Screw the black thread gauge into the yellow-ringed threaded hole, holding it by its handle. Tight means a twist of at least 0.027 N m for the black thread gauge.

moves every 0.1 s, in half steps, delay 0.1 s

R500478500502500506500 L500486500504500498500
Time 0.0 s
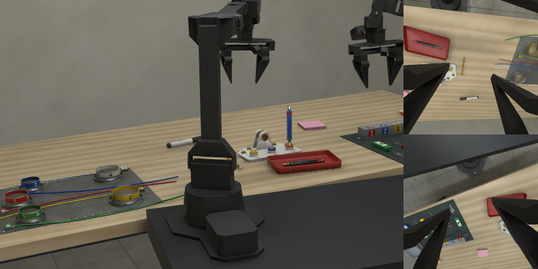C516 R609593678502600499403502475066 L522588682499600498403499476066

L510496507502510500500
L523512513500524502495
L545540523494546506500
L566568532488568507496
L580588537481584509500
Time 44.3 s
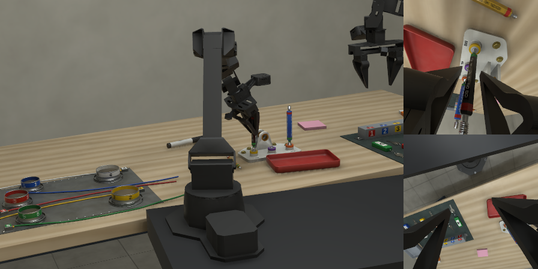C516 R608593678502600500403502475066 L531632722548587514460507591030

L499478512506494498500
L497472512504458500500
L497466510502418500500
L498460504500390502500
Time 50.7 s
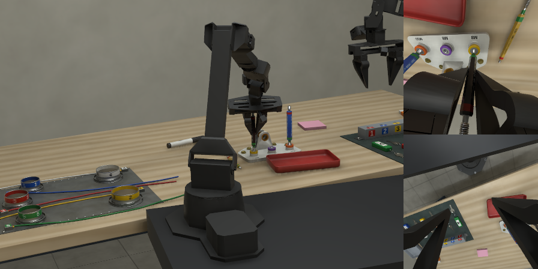C516 R608593678502600500403502475066 L528634722503592539401507491012

L509466519515592491500
L509468517515596491500
L511466517515602489500
L511466515515612489500
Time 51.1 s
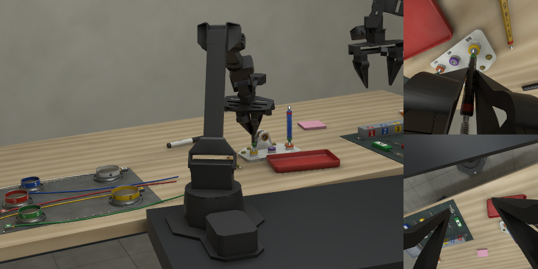C516 R608593678502600500403502475066 L530633722527590535412508547011

L509466513515614491500
L507468512513590491500
L505470512510558493519
L503472512508528495500
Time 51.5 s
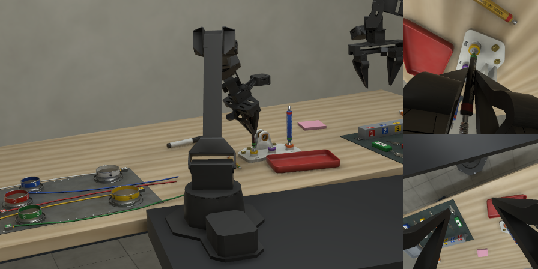C516 R608593678502600500403502475066 L531632722546587517453507588011

hold
hold
L499476512506494498500
L499470512504460498500
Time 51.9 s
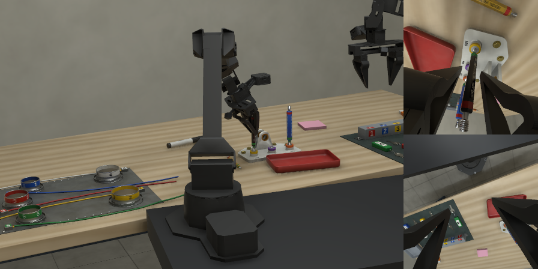C516 R608593678502600500403502475066 L531631722548587514461507592030

L499464510502418500500
L500460506500390502500
L504458504502384502500
L504468502502392502500
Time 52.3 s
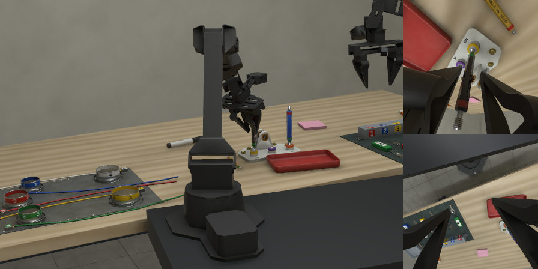C516 R608593678502600500403502475066 L530632723537588529424511565030

L498476502502400504500
L494484506500404506500
L494492508498408506500
L496490506498406506500
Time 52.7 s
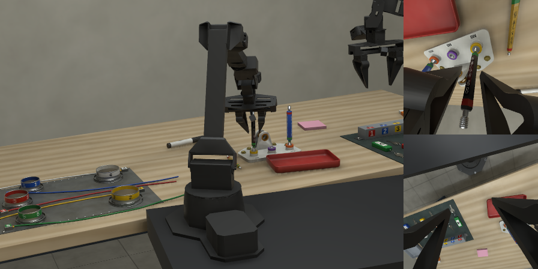C516 R608593678502600500403502475066 L529633722511591540401511502030

L496490504496400508500
L498486504496392508500
L500482504496390508471
L502480506500412506500
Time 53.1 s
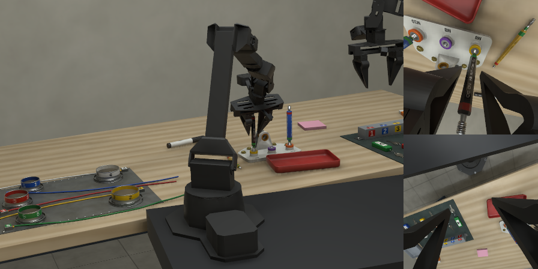C516 R608593678502600500403502475066 L528635721485593533417507444024

L503478508502442506500
hold
L503476510504488500500
hold
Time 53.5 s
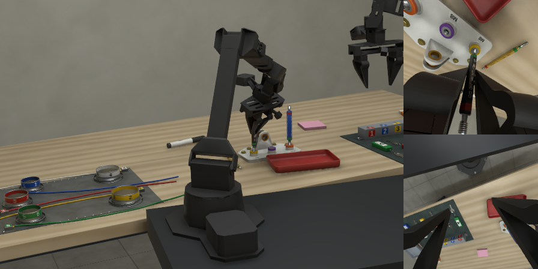C516 R608593678502600500403502475066 L528635721475593527434503425012

hold
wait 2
L501466514510540497500
L499456516516580495500
L501452516520610493500
